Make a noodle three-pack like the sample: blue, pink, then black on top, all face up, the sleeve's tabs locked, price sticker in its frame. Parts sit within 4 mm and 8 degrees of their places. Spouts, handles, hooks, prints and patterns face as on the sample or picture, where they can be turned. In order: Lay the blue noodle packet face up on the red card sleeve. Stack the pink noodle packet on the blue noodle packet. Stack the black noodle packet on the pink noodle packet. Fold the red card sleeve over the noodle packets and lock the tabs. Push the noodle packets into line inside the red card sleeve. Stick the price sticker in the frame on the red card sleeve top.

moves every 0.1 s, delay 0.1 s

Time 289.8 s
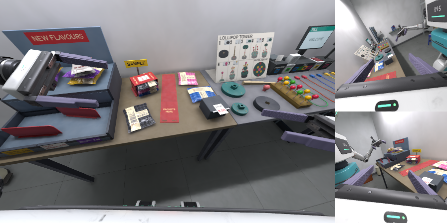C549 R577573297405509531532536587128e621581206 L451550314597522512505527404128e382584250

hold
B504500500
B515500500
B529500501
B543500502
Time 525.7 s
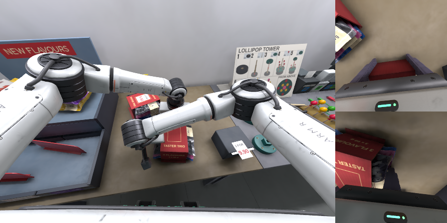C549 R481630309507592538401510494000e548550298 L505631331500600508600500497109e439537300

hold
hold
hold
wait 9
R496499500
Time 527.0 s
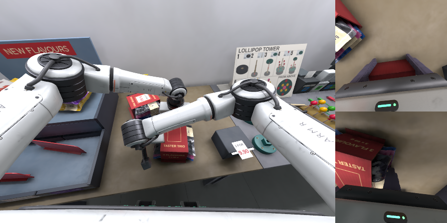C549 R481630309507592538401510494000e548550298 L505631331500600508600500497109e439537300

R492499500
R487499499
R483498499
R485498500
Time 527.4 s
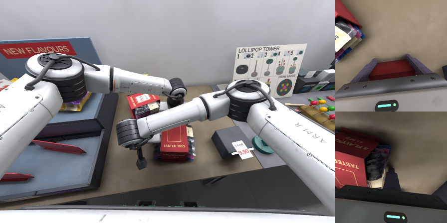C549 R477630309508592538401511494000e544550297 L505631331500600508600500497109e439537300

R490499500
R495500500
hold
hold
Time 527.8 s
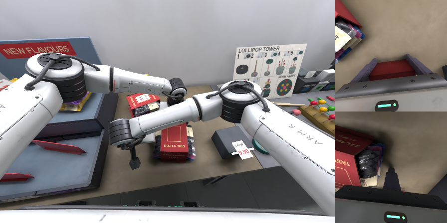C549 R473630309508592538401511494000e540550296 L505631331500600508600500497109e439537300

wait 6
R500499494498500500500
R499498486495500500500
R498497474491501500500
R499495464488501500500
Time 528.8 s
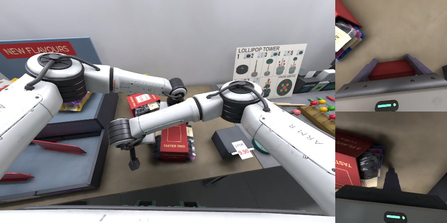C549 R473629306507594534401510494000e540550296 L505631331500600508600500497109e439537300

R503495458486502501500
R510497458485504503540e515512501
R518499464487506505540e529515502
R524501471489507506540
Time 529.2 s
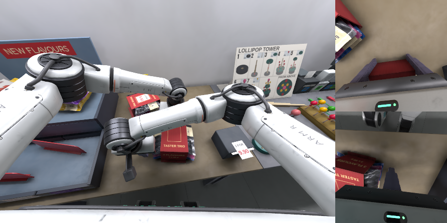C549 R475627289506599515400507495000e543553296 L505631331501600508600500497109e439537300

R524502482493505505540
R522502492497502502540
R520503497499501500540
R518503498499500500540
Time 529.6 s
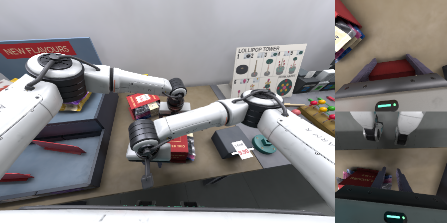C549 R485628281500600504400500502046e558557297 L505631331500600508600500497109e439537300

R517502499499500500540
R517502500500500500540
R517503500500500499521
R517503499
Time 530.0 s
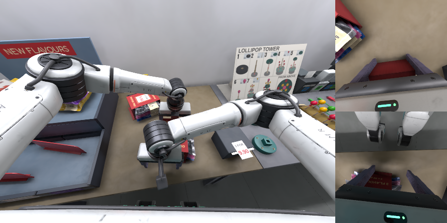C549 R493629280499600503400499502126e566557296 L505631331500600508600500497109e439537300

R517502499
R517502500
R516503503
R513503506500500500500
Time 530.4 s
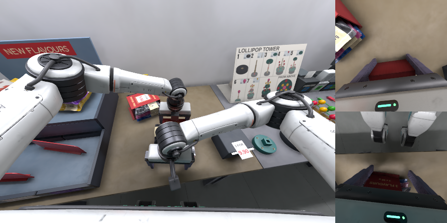C549 R500630280500600503400500502128e573557295 L505631331500600508600500497109e439537300

R508502508
R503502511
R500501511
R500500509
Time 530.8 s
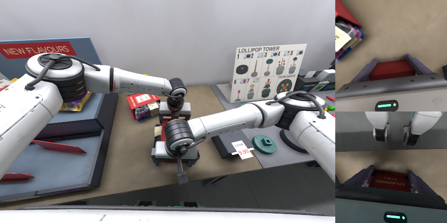C549 R504631284500600503400500502128e578557295 L505631331501600508600500497109e439537300

R500500508
R500500508
R500500507
R500500506
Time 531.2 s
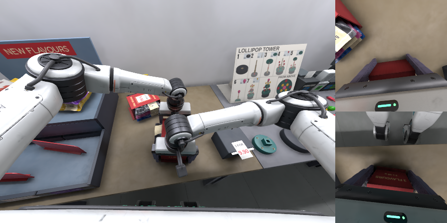C549 R504631287500600503400500502128e578556295 L505631331500600508600500497109e439537300

hold
hold
hold
R500498496
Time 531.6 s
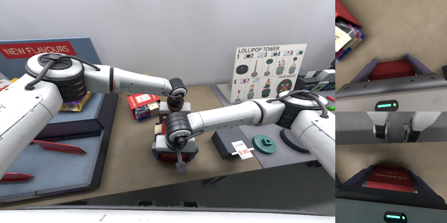C549 R504631289500600503400500502128e578556295 L505631331500600508600500497109e439537300

R500494491
R499487485
R500478481
R500464487501500500500
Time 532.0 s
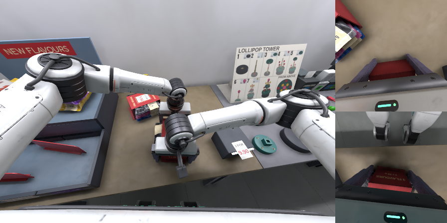C549 R504628285500600503400500503128e578555295 L505631331500600508600500497109e439537300

R502453497502499500500
R512452504503497500500
R524459509504496500500
R538472513504493500500
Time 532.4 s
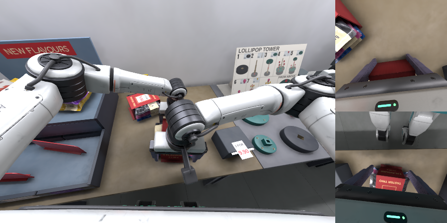C549 R506610283499600507400499501128e580545296 L505631331500600508600500497109e440537300

R547484516505491500500
R550490517505490500500
R549491516505490500500
R543492514504492500500
